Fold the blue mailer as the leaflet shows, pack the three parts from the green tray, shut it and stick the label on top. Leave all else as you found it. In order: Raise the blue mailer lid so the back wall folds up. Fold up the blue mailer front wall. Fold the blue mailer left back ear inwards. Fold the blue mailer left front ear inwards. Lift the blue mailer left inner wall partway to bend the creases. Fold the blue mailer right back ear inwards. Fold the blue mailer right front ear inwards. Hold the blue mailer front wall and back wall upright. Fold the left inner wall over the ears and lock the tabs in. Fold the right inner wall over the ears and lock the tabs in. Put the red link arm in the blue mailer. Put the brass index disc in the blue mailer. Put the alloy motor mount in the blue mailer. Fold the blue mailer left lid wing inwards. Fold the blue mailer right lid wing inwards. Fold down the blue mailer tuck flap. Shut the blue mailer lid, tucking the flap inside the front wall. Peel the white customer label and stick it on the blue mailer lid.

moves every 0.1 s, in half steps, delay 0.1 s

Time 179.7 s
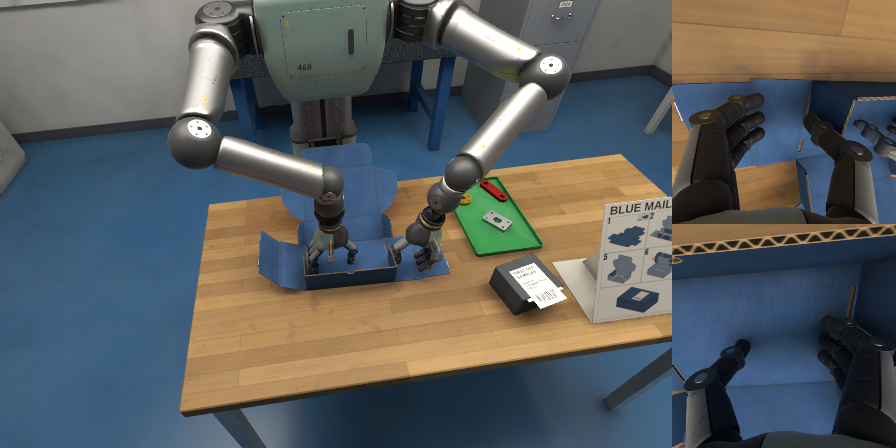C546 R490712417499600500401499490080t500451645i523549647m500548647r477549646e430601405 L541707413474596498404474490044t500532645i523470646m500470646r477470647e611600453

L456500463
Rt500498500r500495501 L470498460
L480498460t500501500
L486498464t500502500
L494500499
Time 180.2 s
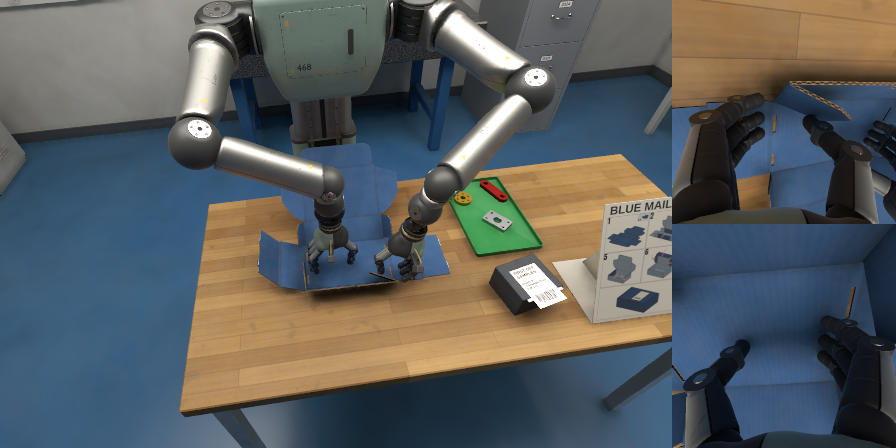C546 R490712417499600500401499490080t500450645i523548646m500548647r477548646e430601405 L530707404474597499404474490044t500531645i523470646m500470646r477470647e602602443

Rr500495501 L500500532498500500500
L503500530
Rr500495501 L501500512
hold
Lt500500501
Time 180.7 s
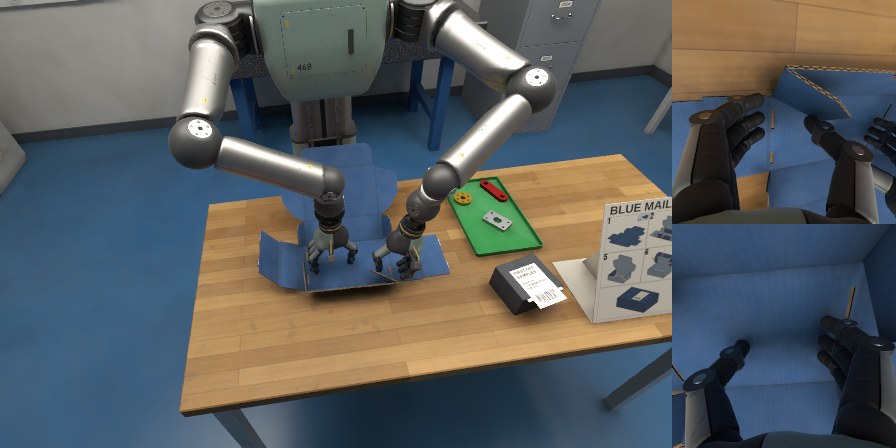C546 R490712417498600500401498490080t500450645i523548646m500548647r477548646e430601405 L530707407474596498404474490045t500533645i523470646m500470646r477470647e603602445

hold
Rm500503500
L498500498
hold
hold
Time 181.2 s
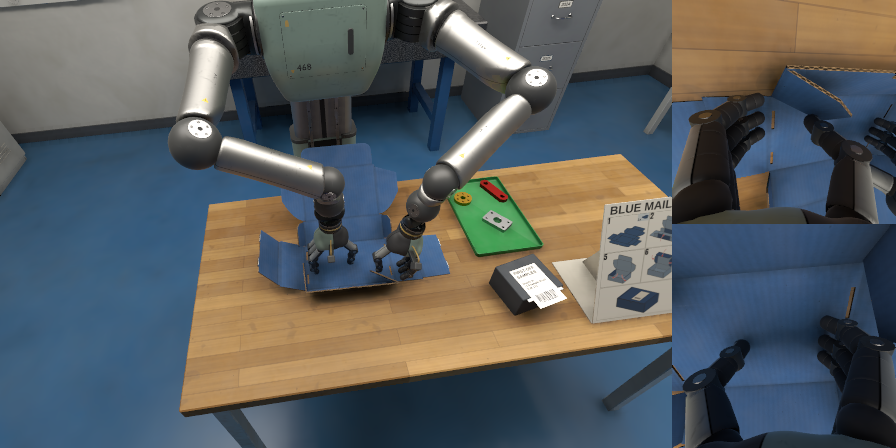C546 R490712417499600500401498490080t500450645i523548646m500548646r477548646e430601405 L530707407474597498404474490045t500533645i523470646m500470646r477470647e603602445

Rr500494501
L500500500t500500499
Rm500503501
L501500522t500499499
Rt500499501 L503502563
L519496581
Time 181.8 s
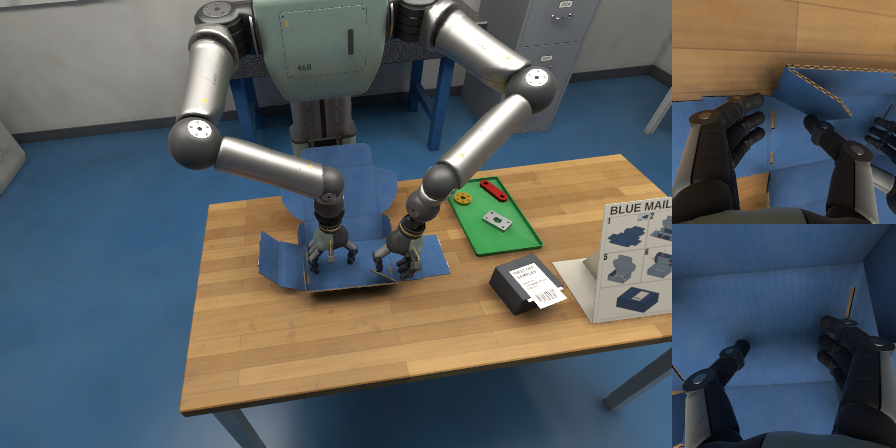C546 R490712417499600500401499490080t500450645i523548646m500547646r477548646e430601405 L530707408474597498404474490045t500532645i523470646m500470646r477470647e604602446

Rm500504501 L547484568
L567472544500496500500
L576458525502492500500
L575444513506484501500
R496522502 L566432506508474501500
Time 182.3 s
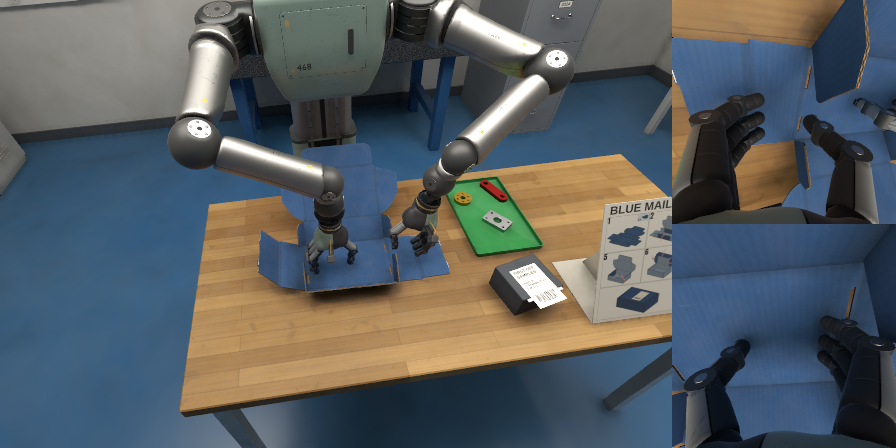C546 R490712417499600500401499490080t500450645i523548646m500548647r477548646e430601405 L542702423474597497404474488044t500532645i523470646m500470646r477470647e618598461

L556432502513452506500
L542446499521426508500
L531458493527410511500e516482532
Rt500498500 L521468492531406514500e513486528
Rr500493502 L517472492531406514500
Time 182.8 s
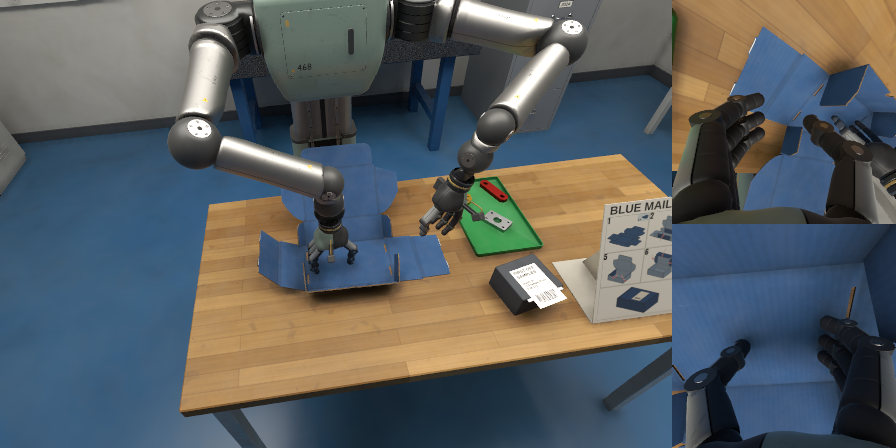C546 R490712417499600500401499490080t500451645i523548646m500548647r477549646e430601405 L558685423470595497428475435044t500532645i523470646m500470646r477470647e627589475

L515474492533406514500
L515476492535408514500
L515476492537408514500
Rr500493501 L513478491533418512500
Rm500504500 L509484495527436509500
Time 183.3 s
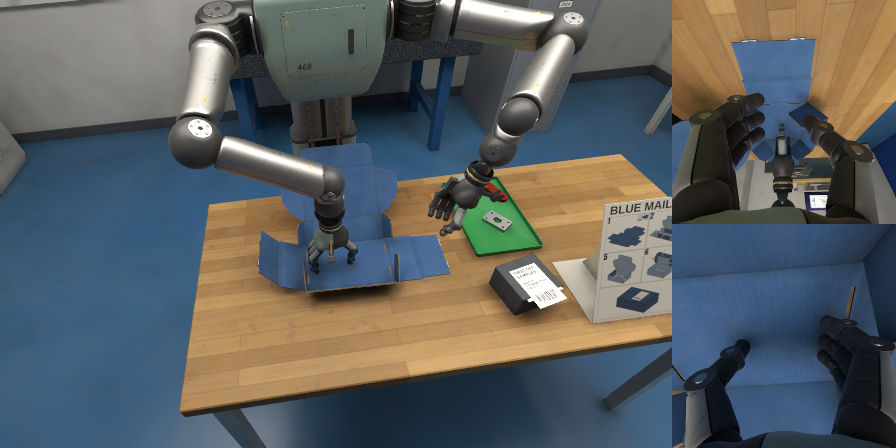C546 R490712417498600500401498490080t500450645i523548646m500548647r477548647e430601405 L563678421461592496509499400044t500532645i523470646m500470646r477470647e630588482

Rt500498500 L504490496519458506500
L502494496508480503500
hold
hold
hold
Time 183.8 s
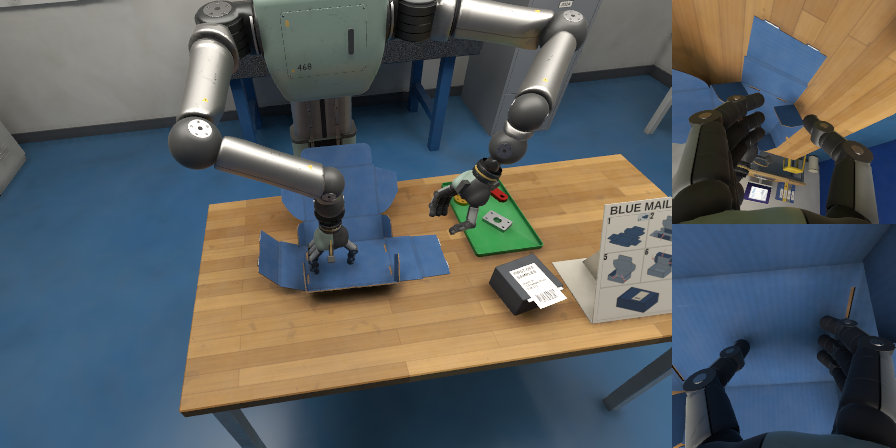C546 R490712417498600500401498490080t500450645i523548646m500548647r477548647e430601405 L565675420458591495541514410044t500532645i523470646m500470646r477470647e631588484

Rt500499500m500505500 Lt500504500i500496500m500496500r500496500
Lt500507500i500493500m500493500r500493500
Lt500511500i500490500m500490500r500490500
Lt500512500i500489500m500489500r500488500
Rr500493501 Lt500513500i500488500m500488500r500488500
Lt500513500i500488500m500488500r500488500
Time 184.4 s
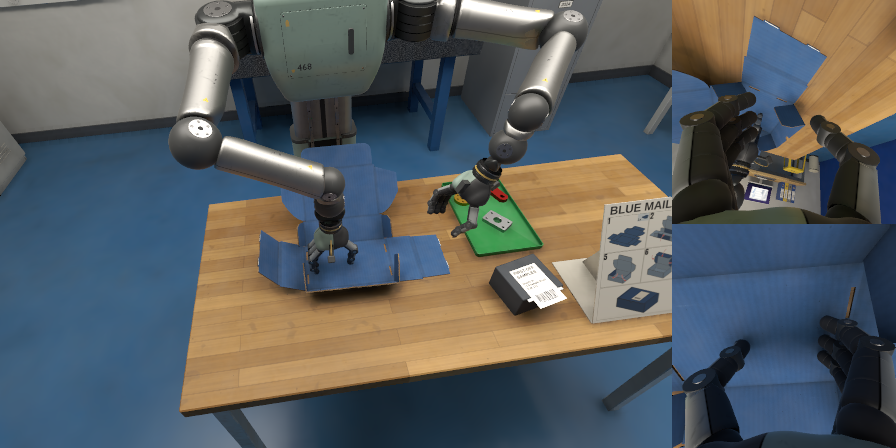C546 R490712417498600500401498490080t500450645i523548646m500548647r477548647e430601405 L565675420458591495541514410065t500542645i523459646m500459647r477459647e631588484

Lt500513500i500488500m500488500r500488500
Rm500505500 Lt500513500i500488500m500488500r500488500
Lt500513500i500488500m500488500r500488500
L498500500502496500500t500512500i500488500m500488500r500488500
L496502498509480505500t500513500i500489500m500488500r500488500
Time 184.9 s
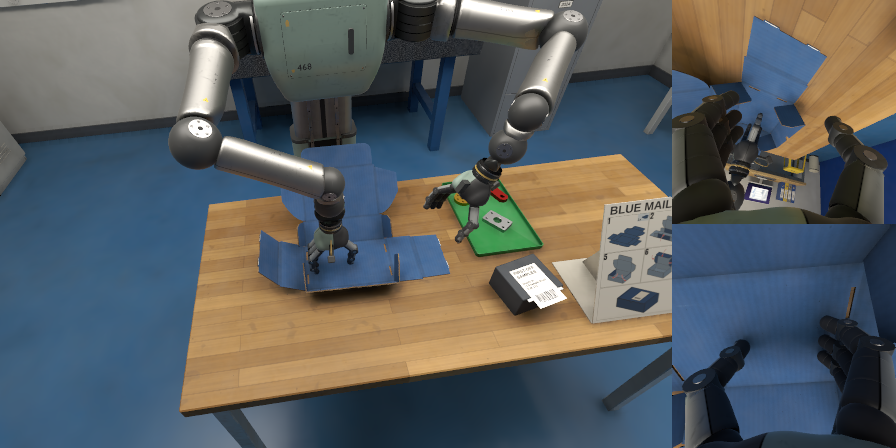C546 R490712417498600500401498490080t500450645i523548646m500548646r477548647e430601405 L565675420458591495541514410101t500560645i523441647m500441647r477441647e631588484

L494506495519460512500t500513500i500491500m500491500r500490500e500502500
Rt500499501r500493501 L494510495530440518500t500511500i500490499m500490499r500489499
L495512493538428522500t500511498i500489497m500489497r500489497
L495512491544424523500t500512495i500488495m500488495r500489495
L495512491546426523500t500513492i500488493m500488493r500489493
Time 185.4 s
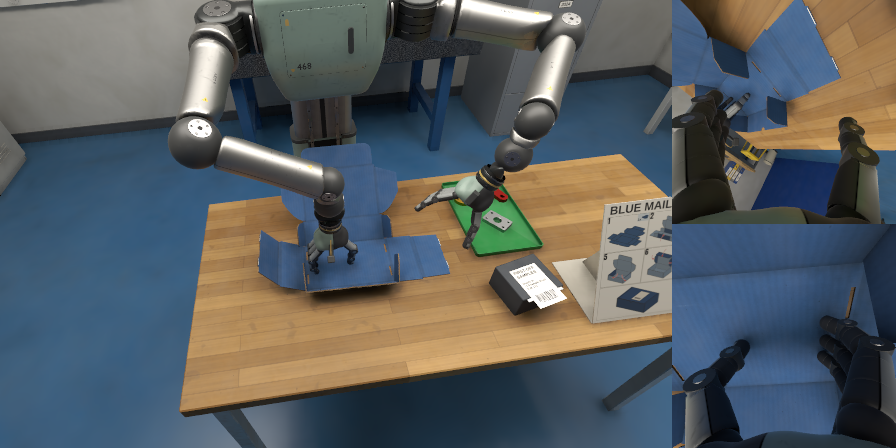C546 R490712417499600500401499490081t500450645i523548646m500549646r477548646e430601405 L564678419447585495574542447126t500577644i523424645m500424645r477423645e631590486

L493512491550426524500t500514491i500488492m500488492r500489492
Rm500503501 L495514491552428524500t500513490i500487491m500488491r500488491
Rm500502501 L493516491555430526500t500513489i500487491m500487491r500487491
L491518491559434527500t500513488i500486491m500486491r500486491e495518489
L487524488564436525500
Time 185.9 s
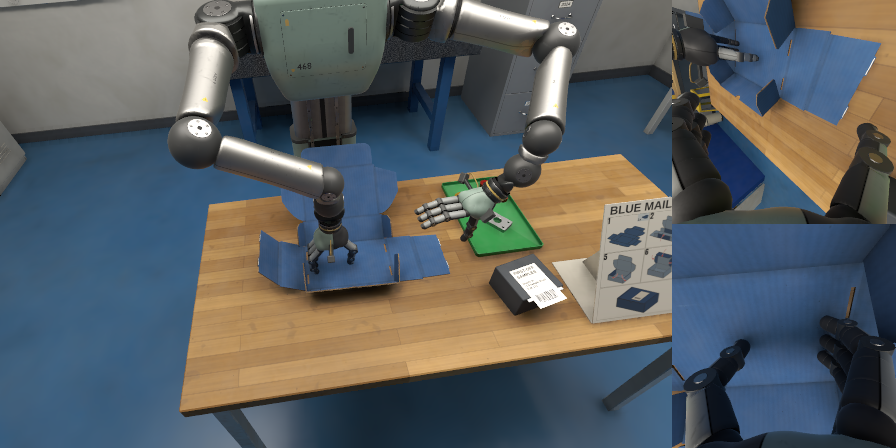C546 R490712417499600500401499490081t500450645i523548646m500549647r477548646e430601405 L562681416432574494569566529126t500594632i523406633m500406634r477406634e630595487

L485530488568440526500
Rm500501500 L479540488573446528500
L473550487577452529500
L463568486581462529500
L459574485573474527500
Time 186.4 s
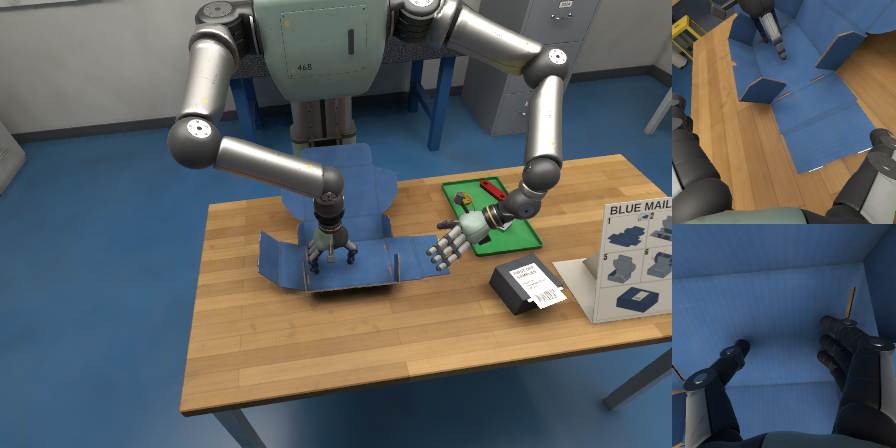C546 R490712417499600500401499490081t500450645i523548646m500549646r477548646e429601405 L557692413417556502523532592126t500602625i523398629m500398629r477398629e625606478

Rm500500501 L461568488560484521500
L475548489541492513500
L487524494521496506500
hold
Rm500500501
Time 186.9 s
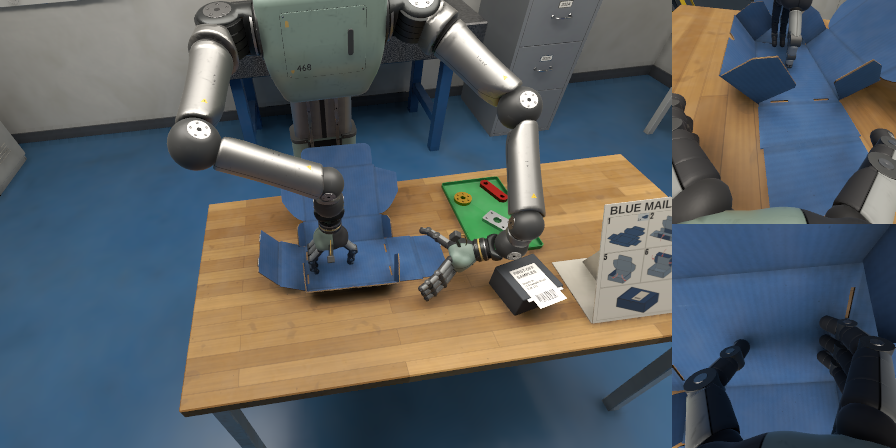C546 R490712417499600500401499490081t500450645i523548646m500549647r477548646e430601405 L550705411409540512511493599126t500602625i523398629m500398629r477398629e607620459

Rt500500499m500499501
Rt500500499 L494502499500500498500
Rt500501500 L480510500499500492500
Rt500500501 L464518500496500485500
L458518501496502485500e505504511
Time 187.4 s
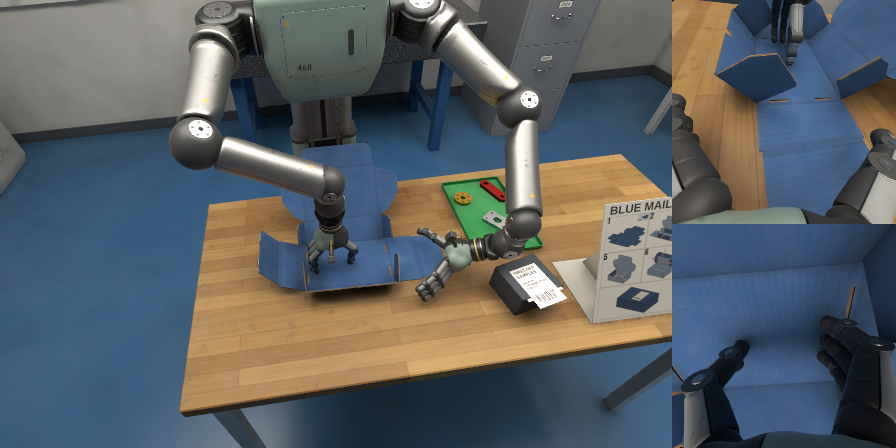C546 R490712417498600500401498490082t500450644i523548646m500549647r477548646e430601405 L547707411411544512510494599126t500602625i523398629m500398629r477398629e607621460

Rm500498500 L458514499497502490500
L456508495497502494500
Rt500501500 L454504499496502498500
L459502503496502500500
Rm500498501 L466504514496500502500
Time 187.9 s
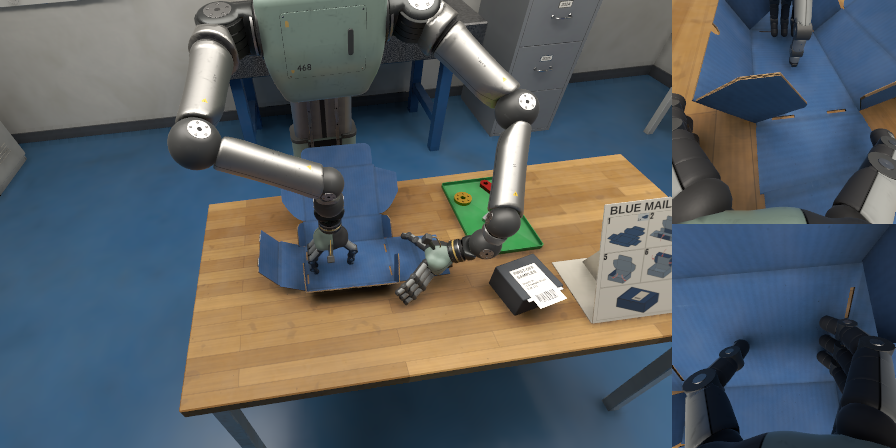C546 R490712417499600500401499490081t500449645i523548646m500549646r477548646e430602405 L535710411414550512512497599126t500602625i523398629m500398629r477398629e607623461

Rt500502501 L479504528495500506500
L489504541495500507500
Ri500501501r500494502 L493506545491500511500
Rm500497501 L491508543488500515500
L490510537490496515500
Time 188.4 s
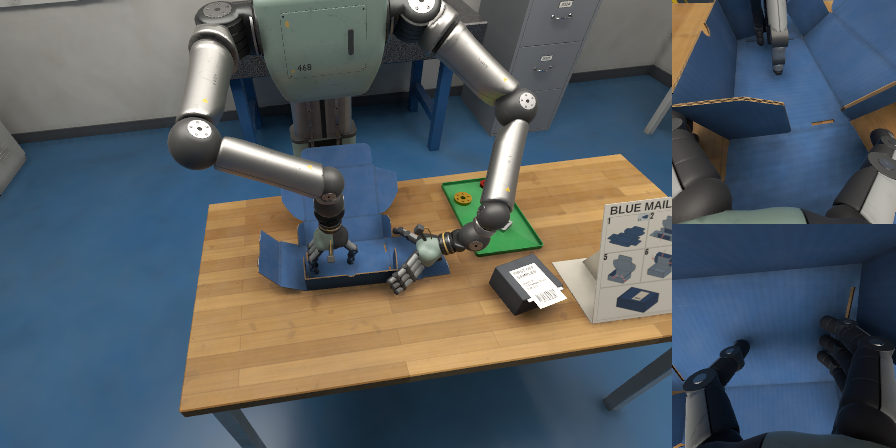C546 R490712417499600500401499490081t500450645i523548647m500549647r477548647e430602405 L531711420411544509512504599126t500602625i523398629m500398629r477398629e610626469

L487508527492492513500
Rr500494501 L484506516494488513500
Ri500501500m500496500 L479502512497484512500
L477502509499482510500
L477502509499482508500
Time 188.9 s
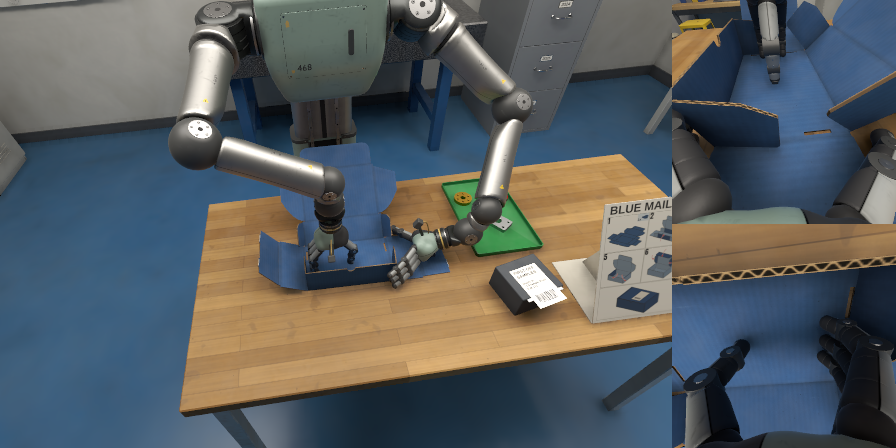C546 R490712418498600500401498489081t500450645i523548647m500549647r477548647e430601405 L528712423406533496500510599126t500602625i523396627m500398629r477398629e612631479

Rm500496500 L475502507498482504500
L475502505498484502500m500502502r500502502
Rt500502500m500496500 L484500502500490500500m500506504r500506504
L490498501
L494496499502500500500
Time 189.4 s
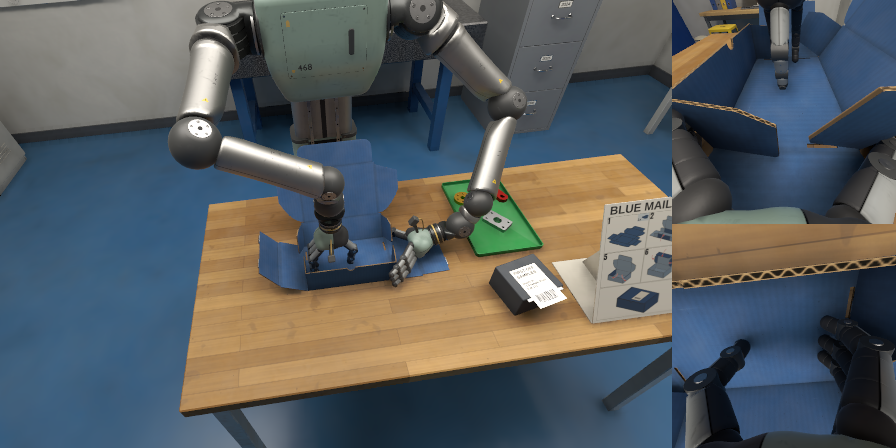C546 R490712418499600500401499489080t500450645i523548647m500548647r477548647e430601405 L526712423406530484486511598126t500603625i523396627m500402631r477401631e613635489

L496494498m500505502r500504502
Rr500493501 L498492496504500500500m500499499r500505502
L501490494506500499500r500505502
L503490492506500499500r500505503
Rt500502501 L503490492506502501500t500497503i500502501m500503502r500501501
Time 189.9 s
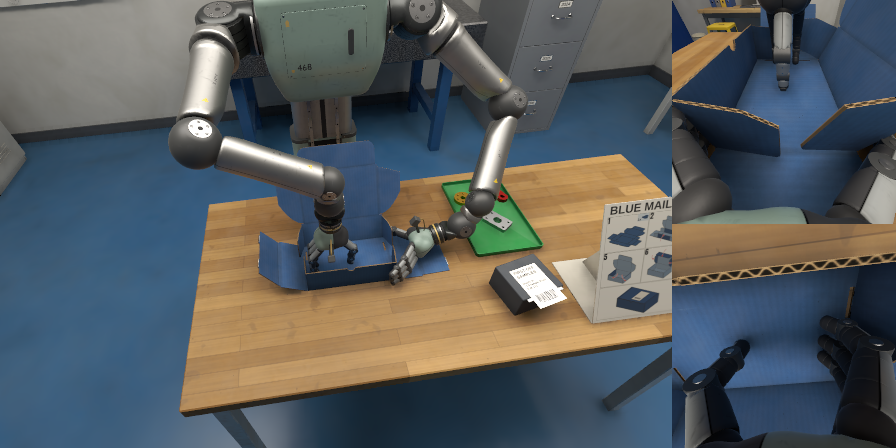C546 R490712418498600500401498489080t500450645i523548647m500547646r477548647e430601405 L526711423406530485487508599126t500603625i523398629m500404632r477409635e613634488

Ri500501500 L503488492510502501500t500496504i500502502m500504503
Rm500498501 L503488494510500499500i500501501
L503492494506500499500t500495504m500503502r500501501
R496518500t500500501i500503500m500500501r500495501 Li500502501
R496504500m500501501r500496501 Li500502502m500502501r500502501
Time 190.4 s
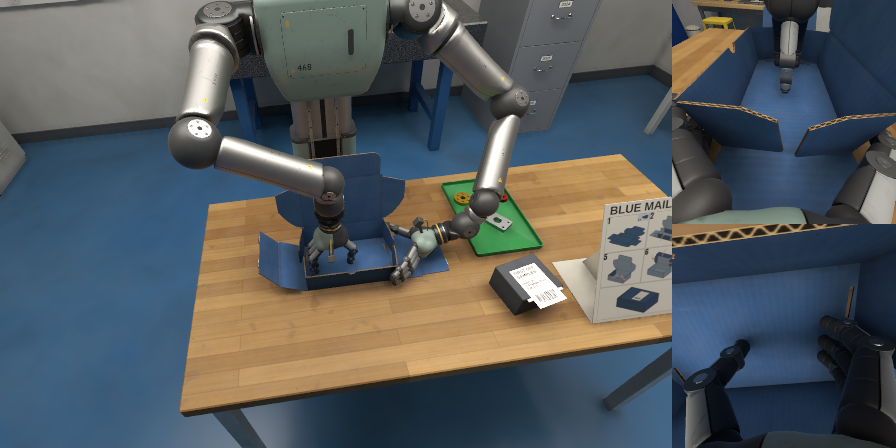C546 R490712418499600500401499489079t500450645i523548647m500547647r477548647e430601405 L527709422406531488487501599126t500600627i523399629m500408635r477410636e614633486

R496486500t500499501i500503500 Li500503502
R498464502t500499500i500501500m500503500r500498501 Lt500497503i500503502m500503501r500502501
R500440504r500503499 Li500503502
R497418506t500499499i500499500r500505499 Lt500497502m500504502r500502501
R496402504 Lt500496503i500502502r500502502
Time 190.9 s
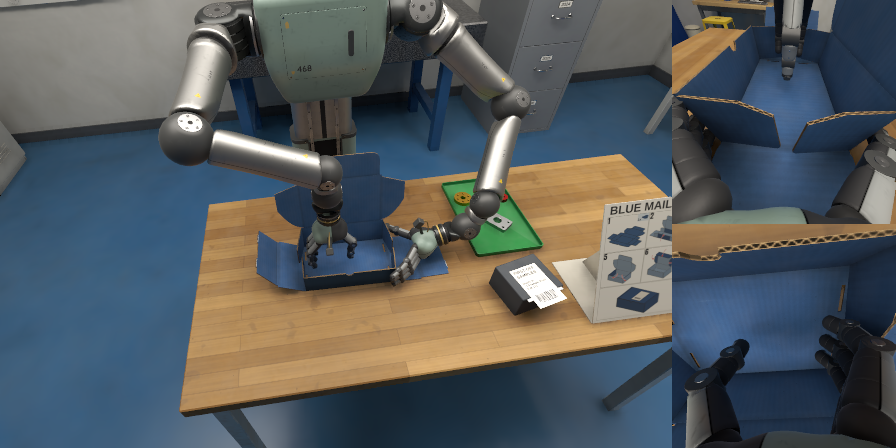C546 R490703417500600499401500490083t500449646i523551647m500549647r477546647e428597404 L527709421406531488488501599126t500599628i523402631m500410636r477412637e614633486

R488398501502500496500 Li500503502m500505503r500503502
R470406499503500492500t500503500i500498500m500499500r500498500 Li500503502m500506503
R438434495502500484500t500507500i500495500m500495500r500494500e392456516 L496500502t500496503i500503502m500506503r500503501
R408458492502500478500t500510500i500491500m500492500r500490500 Lt500495503m500506503r500503501e501496492
R392476490503500474500t500511500i500489500m500490500r500489500 Li500503502m500505503
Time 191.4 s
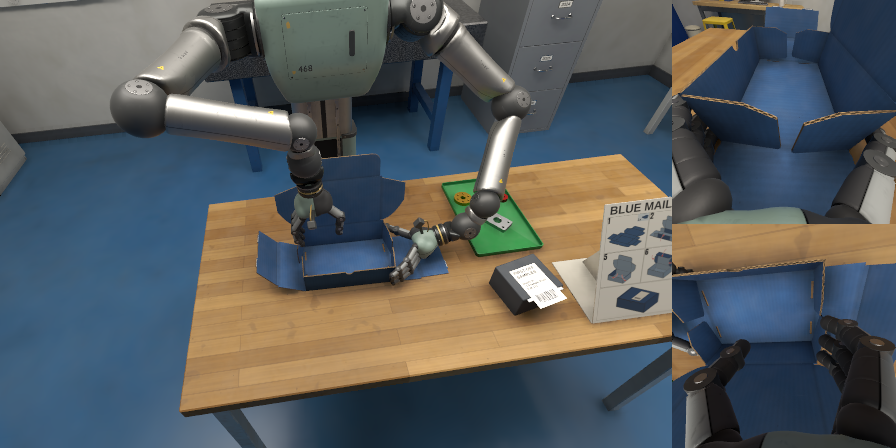C546 R481679416509600500401509490077t500452645i523547647m500547647r477546647e412582405 L528709421406531488487501599126t500597629i523404633m500412637r477415639e614633487

R390486489503500472500i500488500m500489500r500488500 Lt500495504i500504502m500506504r500503502
R390492489503500472500i500488500m500488500r500488500 Lr500504502
R390492489503500470500t500506500i500488500m500488500r500488500 Li500503502r500505503
R392498492504498468500t500509500i500488500m500488500r500488500 Lt500494504i500503502m500507503r500506503
R392510492504500464500t500511500i500488500m500488500r500488500 Lt500492505i500505502m500508504r500507504
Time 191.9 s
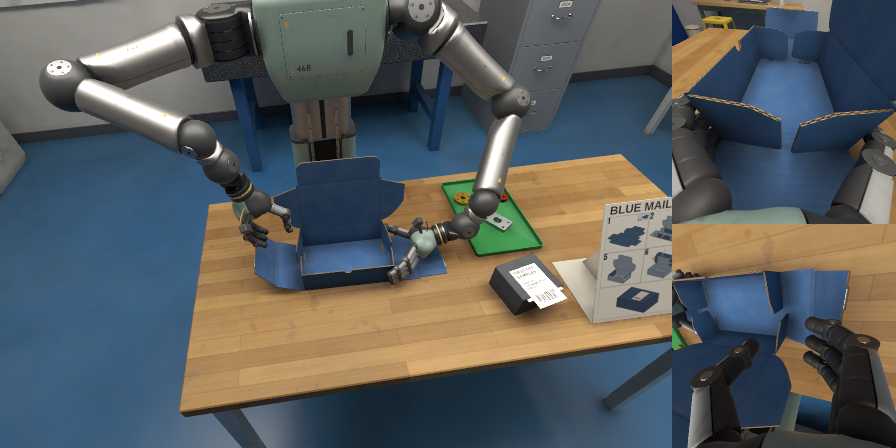C546 R452676414535593503407536490051t500462645i523530647m500531647r477529647e365583433 L527708421406531488487501599126t500596631i523408636m500414638r477417640e614632486

R398526496505500460500t500512500i500488500m500488500r500488500 Li500505502m500508504r500508504
R407540501505498458500t500512500i500488500m500488500r500488500 Lt500491506i500504502m500507504r500509504
R421560503504500462500t500513500i500489500r500495500 Lr500510504
R437572503502500468500t500513500i500495500m500493500r500495500 Lt500491506i500502502m500507504r500510505
R466568502500500482500t500502499m500497499r500498499 Lt500490506i500503502m500508504r500511505
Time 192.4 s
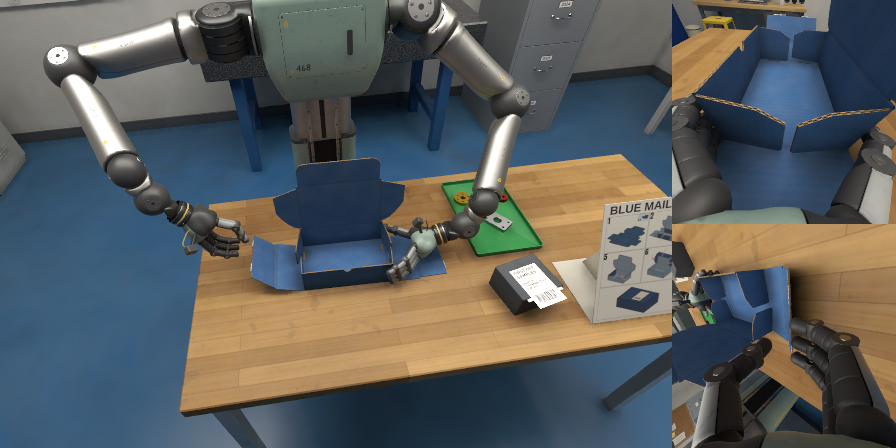C546 R427687414567574507426567493019t500478645i523514647m500515647r477514647e349586462 L527708421406531488487501599126t500594632i523414638m500417640r477418641e614632486

R492554501t500506497i500496498m500494498r500493498 Lt500489507m500508504r500512506
R502528502t500502500i500498500m500498500r500498500 Li500504501m500509504r500513505
R502508502t500504500m500499500 Li500504502m500508504r500513505
Li500504502r500513505
Ri500499500m500498500r500499500 Lr500513505
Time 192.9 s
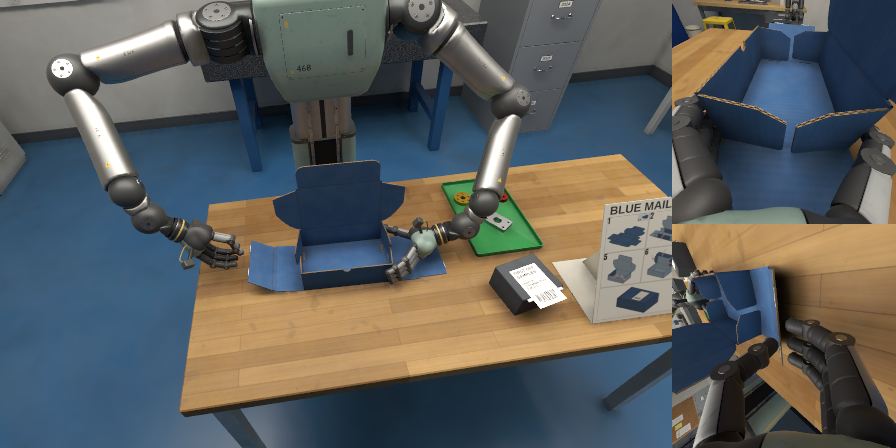C546 R424696414570571507430571493009t500485644i523511647m500511647r477511646e350590459 L527708421406531487487501599126t500594632i523417640m500418641r477419642e614632486

Rt500508497i500495498m500495498r500495498
Rt500501500i500500499m500501500r500501500 Li500504502r500514505
R504498502t500502500i500499500m500499500r500499500
R504496500t500498502i500503501m500503501r500503501 Li500505502
Rt500499501i500502501
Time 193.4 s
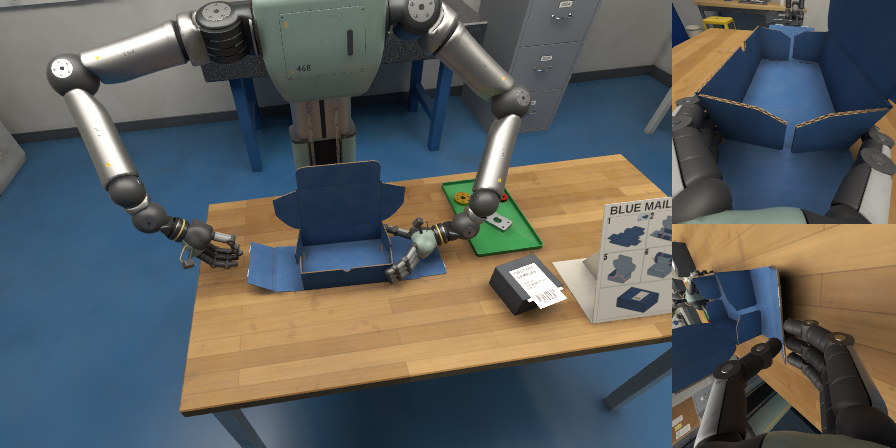C546 R425696414570571507430571493004t500488644i523509646m500510646r477510646e350590459 L527708421406531487487501599126t500594632i523417640m500418641r477420642e614632486

hold
hold
R502502502t500499500i500501500 Li500505502m500506502
R510514499499500508500t500496500i500504500m500504500r500504500 Lt500492505i500503501m500503501r500511504
R519528496498500514500t500492500i500508500m500508500r500507500e514504469 Lt500493505i500501501m500501500r500509504
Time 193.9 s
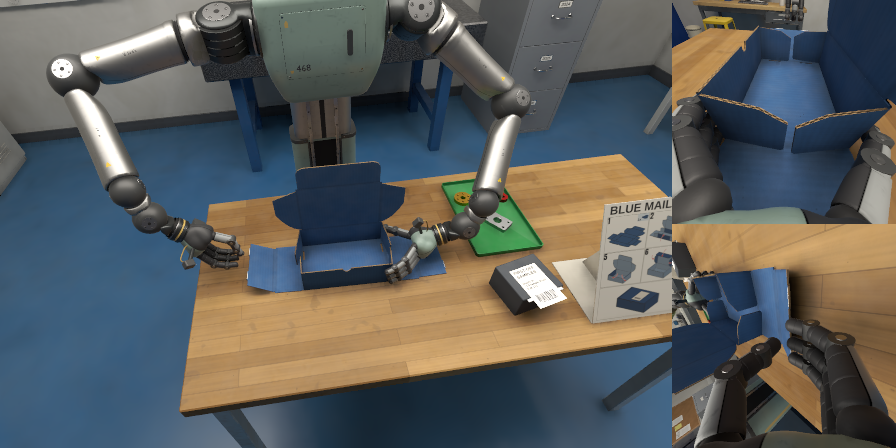C546 R425696414570571507430571493006t500487645i523511647m500511647r477511647e350590458 L527708421406531487487501599126t500594632i523418640m500419642r477420643e614632486

R525534497499500512500t500490500i500510500m500510500r500510500e518508462 Lt500494504m500499500
R524534501499500508500t500488500i500511500m500511500r500512500 Li500500501r500508503
R534530506i500508500m500508500 Lr500508503
R545524507r500505500 Li500501500r500507503
R551516508 Lt500495504i500501500
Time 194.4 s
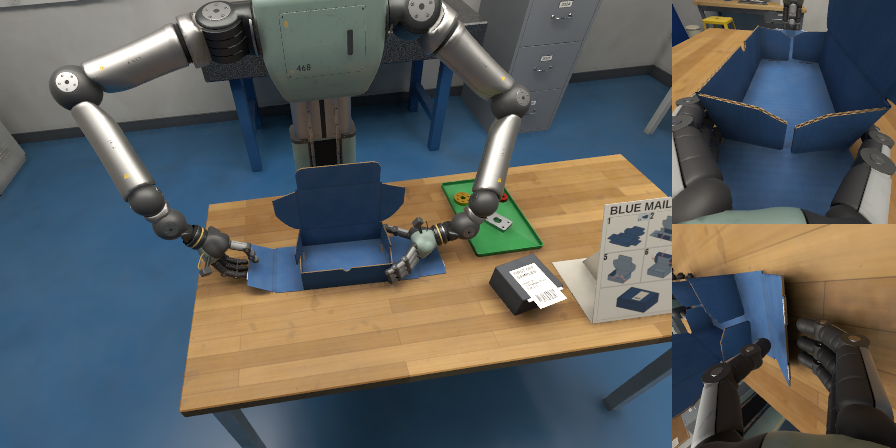C546 R433706413564577507424564492032t500474645i523524647m500524647r477524647e354593450 L527708421406531487487501599126t500594632i523416640m500417641r477419642e614632486

R552510506t500499500 Lm500501500r500506503
R550504506 Lm500500499
R549498508 Lt500494504m500499500r500507503
R541492509
R532486506 Lm500504502
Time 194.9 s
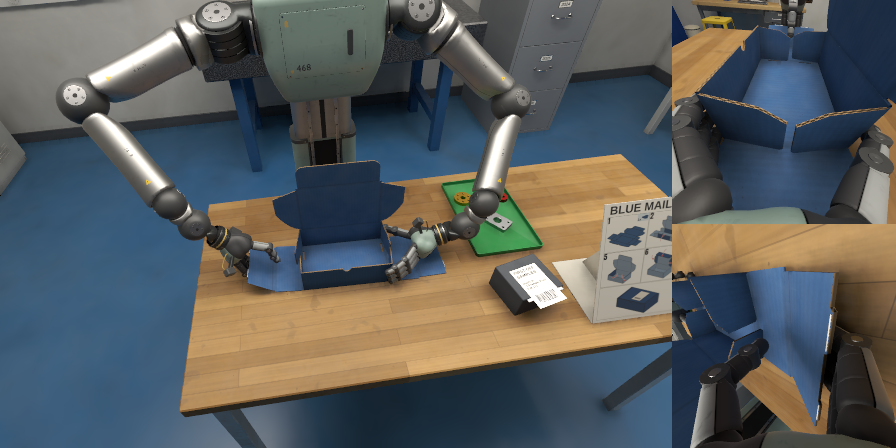C546 R446708415564577507424564492035t500473645i523525647m500525647r477525647e359597444 L527708421406531488488501599126t500594633i523416640m500416640r477419642e614632486

R524478505
R518474502
R516470502
R518466504
R522464504
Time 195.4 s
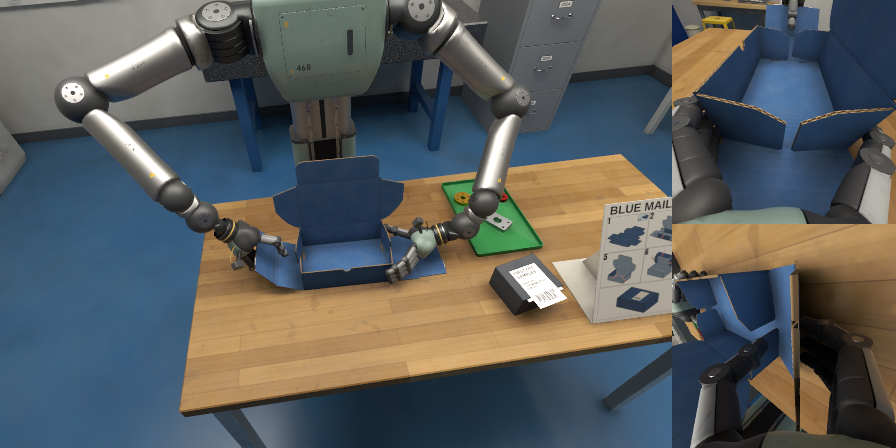C546 R452701415564577506424564492035t500473645i523526647m500526647r477526647e359596443 L527708421406531488487501599126t500595632i523416639m500417641r477418642e614632486

R524462505e501486494
R530464505e503486490
R534466506e508492487 Lm500504503
R532472506
R520478504
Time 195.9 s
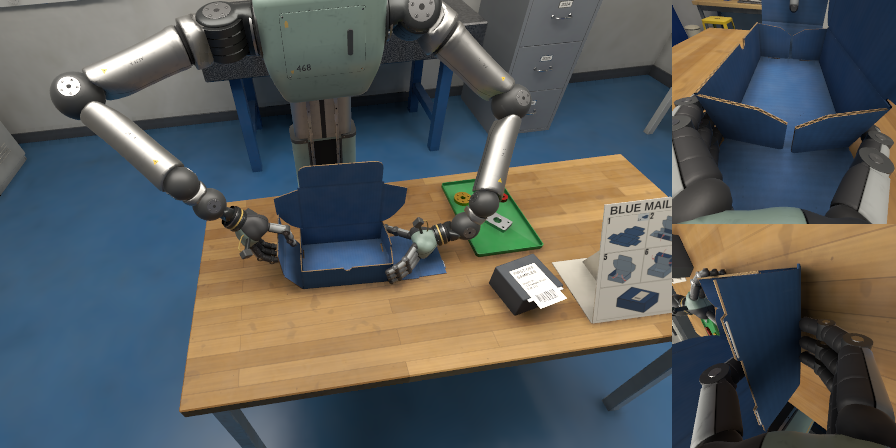C546 R460692416564577506424564492035t500473645i523526647m500526647r477526647e359593442 L527708421406531488488501599126t500594633i523416640m500418641r477419642e614632486

R490484501
R456488497 Lm500506503r500506503
R436488495
R432484494
R430480494 Li500497498
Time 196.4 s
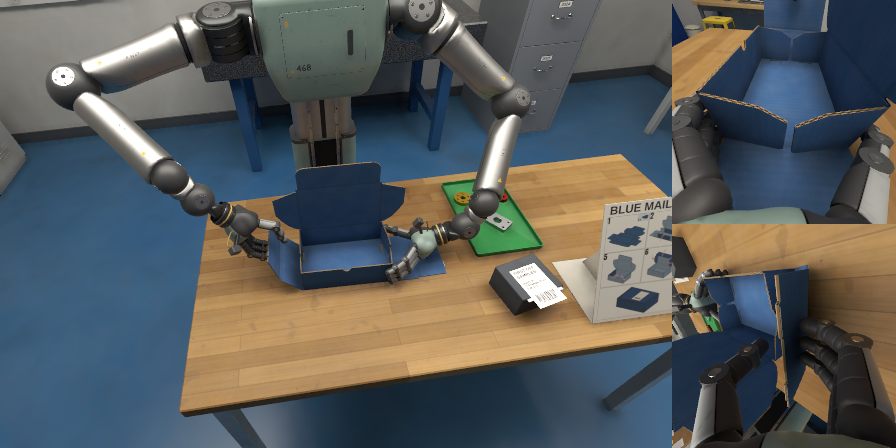C546 R451688415564577506424564492035t500473645i523526647m500526647r477526647e356590447 L527708421406531488487501599126t500594633i523417640m500418642r477419643e614632486

R430480496t500502500i500498500m500498500r500498500
R432488500500500496500t500505500i500495500m500495500r500495500
R435500503501500492500t500508500i500492500m500492500r500492500
R437506505501500490500t500511500i500489500m500489500r500489500
R437512505501500492500t500506500i500495500m500495500r500495500
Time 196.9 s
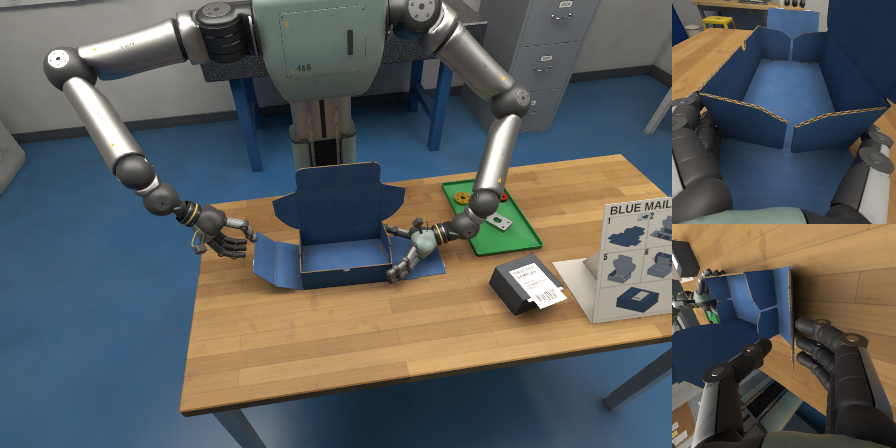C546 R433685415567574506426567492025t500478645i523520647m500520647r477520647e349587460 L527708421406531488487501599126t500594633i523414638m500418642r477419643e614632486

R451528504501500494500t500504499i500498499m500498499r500498499
R467542504500500496500t500501500i500499500m500499500r500499500
R482544502t500504500i500495500m500495500r500495500
R494536501i500496500m500496500r500496500
R500518502t500500501i500499500m500499500r500499500
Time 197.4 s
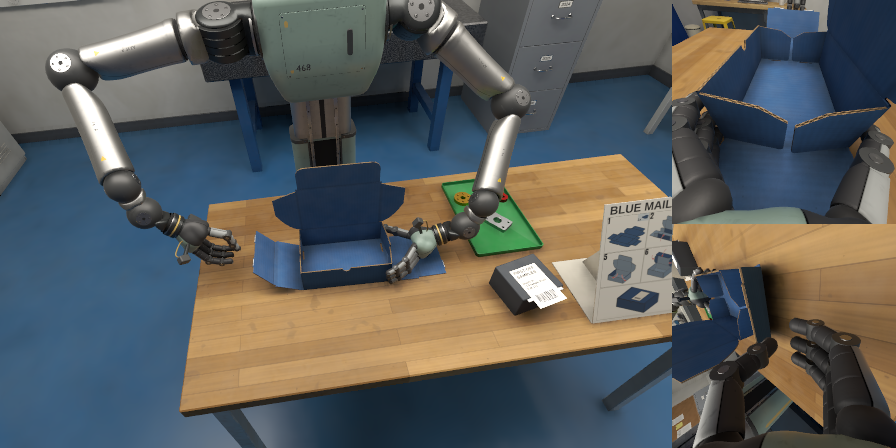C546 R422694415570571507430571493012t500484645i523514647m500514647r477514647e349588462 L527708421406531488487501599126t500594633i523414638m500418642r477419643e614632486

Rt500504499i500498500m500498500r500498500
Rt500501500i500499500m500499500r500499500
Rt500502499i500499500m500499500r500499500
R502502502500500498500t500501500i500499500m500499500r500499500 Lt500493504i500501501m500507503r500507503
R506522503501500492500t500503499 Lt500491506i500503502m500510504r500510504
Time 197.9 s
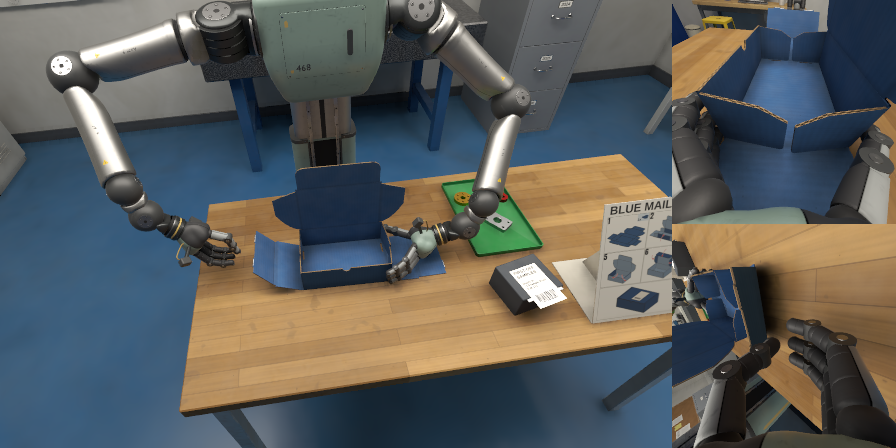C546 R422696415570571507430571493008t500487644i523512646m500512646r477512646e349589460 L527708421406531488487501599126t500594633i523414638m500418642r477419643e614632486

R509542507501500488500t500507498i500496499m500496499r500496499
R517546508502500486500t500511496i500494498m500494498r500494498e518524466 Lm500511504
R525538507499500488500t500499501i500500501m500500501r500500501e520524462 Li500502501r500510504
R538528506499500492500i500502501m500502501r500502501 Lt500490506
R547520509501502494500 Lm500510504
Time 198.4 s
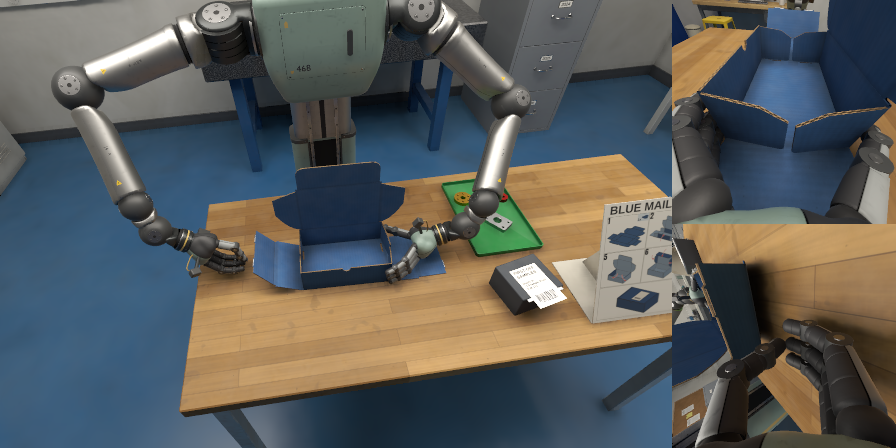C546 R427706416578563508438578493000t500492643i523509646m500509646r477509646e353594453 L527708421406531488487501599126t500594633i523417640m500420642r477420643e614632486

R553512508501502494500
R552504506501500494500t500497501i500502500m500501500r500502500
R548496505m500502500 Lm500511505r500510504
R543488507t500498500m500501500
R536474506498500504500t500495500i500504500m500504500r500504500
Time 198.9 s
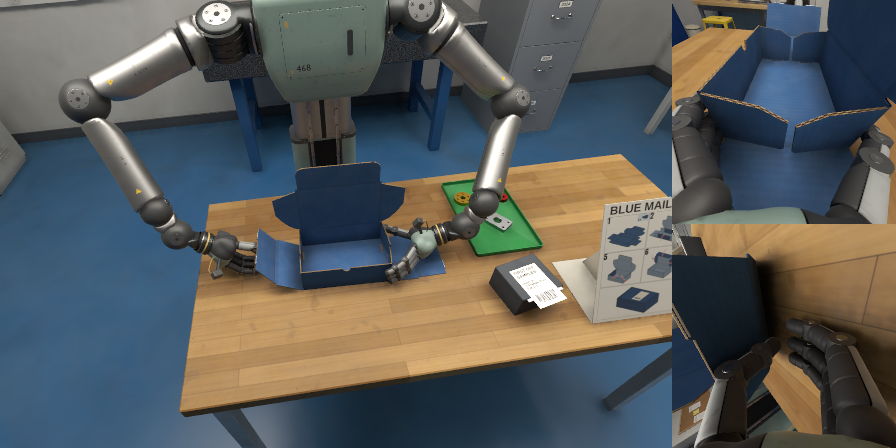C546 R441708418580559508441581494007t500487645i523512647m500512647r477512647e357599448 L527708421406531488487501599126t500594633i523417640m500420643r477420643e614632486

R532462506497500510500t500497500i500501500m500501500r500501500
R532458506498502516500t500494500i500504500m500504500r500504500
R534458506500502518500t500497500i500501500m500501500r500501500
R536460504499500522500t500493500i500504500m500505500r500504500
R542462505497498524500t500495500i500501500m500502500r500501500
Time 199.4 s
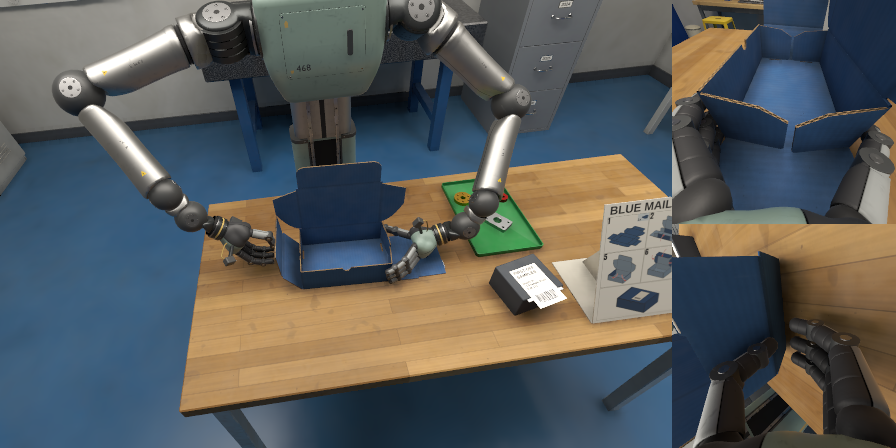C546 R450698419572569506431572494014t500483645i523515647m500515647r477515647e355595449 L527708421406531488487501599126t500594633i523417640m500419643r477420643e614632486

R547470507497500524500t500491500i500504500m500505500r500505500
R551476508497500524500t500493501i500502500m500502500r500502500
R553484508497500524500t500490501i500505500m500504500r500505500
R552492506498500522500t500487501i500507500m500507500r500507500e550498433
R552498506498500522500t500486501i500507500r500507500
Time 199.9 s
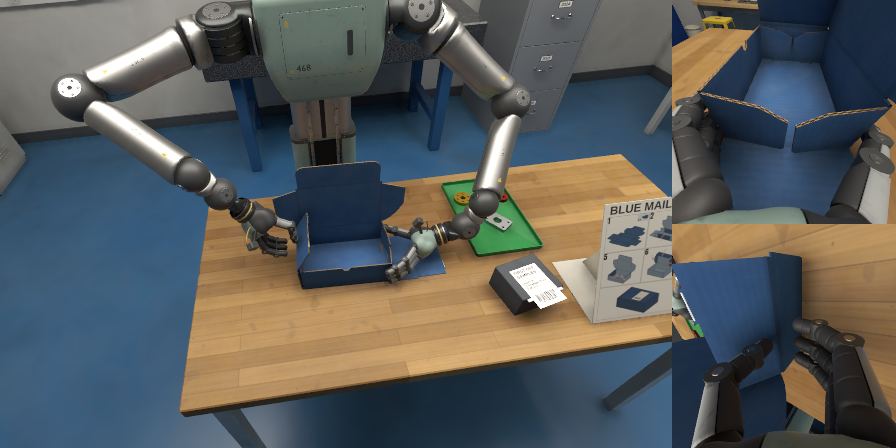C546 R462692420555584504417555492025t500477644i523520647m500520647r477520647e361593440 L527708421406531488487501599126t500594632i523417640m500420643r477421643e614632486

R547504507498500520500
R536516506500500516500t500491500
R520526504501500510500t500495500
R508528503 Lr500511504
R502528504500500502500t500503500i500497499m500497499r500497499
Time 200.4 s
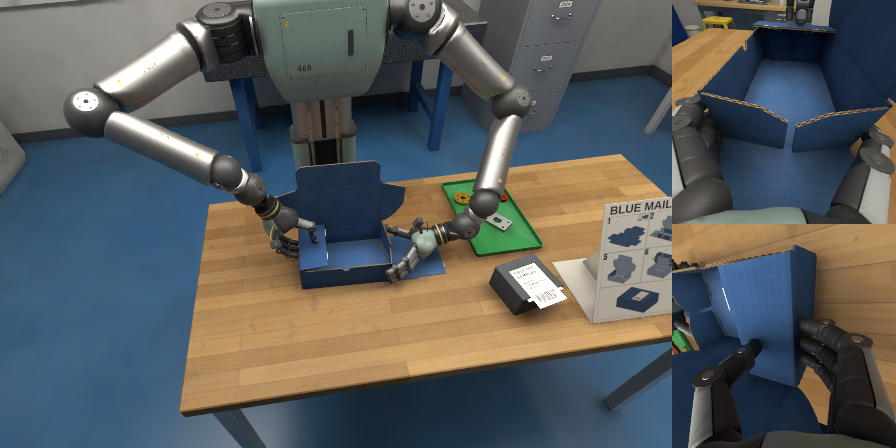C546 R470696420542590504410543492044t500465644i523526647m500526647r477526647e374594425 L527708421406531488487501599126t500594632i523417640m500420643r477421643e614632486

R500530502500500502500t500506500i500496499m500496499r500496499
R500530502500500504500t500507499m500496499
R498530502499500506500
R498530502499500508500
R496528504499500510500t500503500i500497500m500497500r500497500
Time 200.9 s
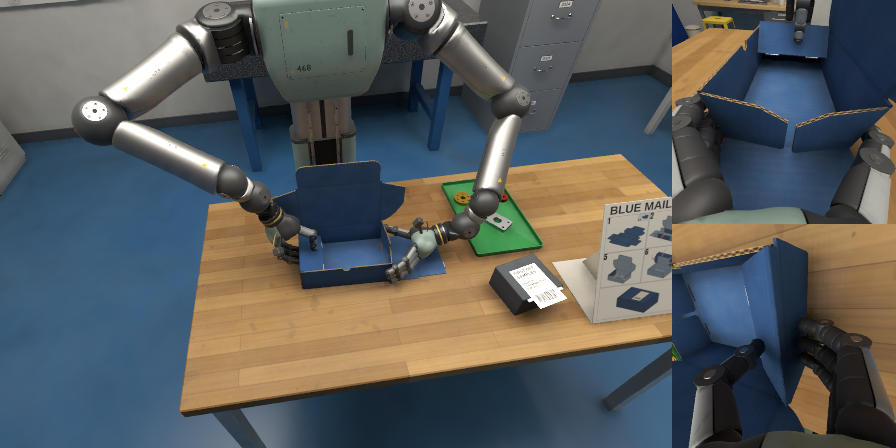C546 R470703420539592503408539491037t500469644i523524646m500524646r477524646e377598424 L527708421406531488487501599126t500594632i523417640m500420643r477421643e614632486

R494524503499500510500
R492516503499500510500t500504500
R490508501499500510500t500505500i500498500m500497500r500498500
R492504501t500506500i500497500r500497500
R496502502t500507499i500497499m500497499r500497499
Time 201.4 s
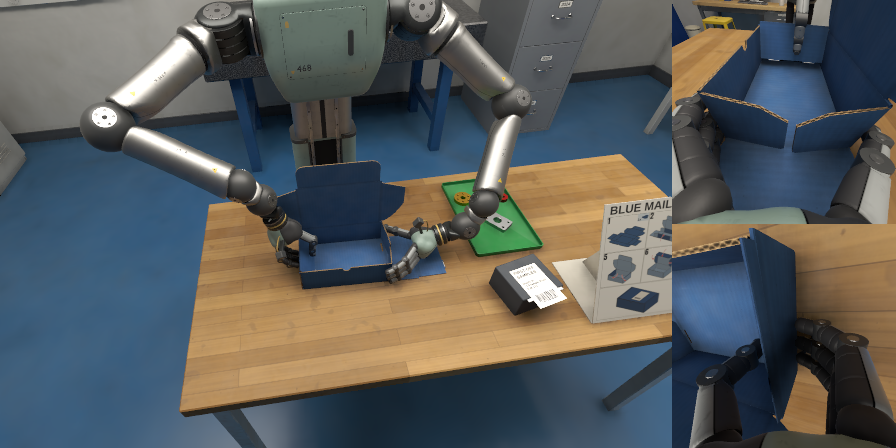C546 R468707420531595502405531491031t500471644i523521646m500520646r477521646e382599420 L527708421406531488487501599126t500595632i523417640m500420643r477421643e614632486

Rt500508498i500496499m500496499r500496499
Rt500508498
Rt500509498i500497500m500497500r500497500
Rt500510498i500496500m500497500r500497500
Rt500511497i500496499m500496499r500496499
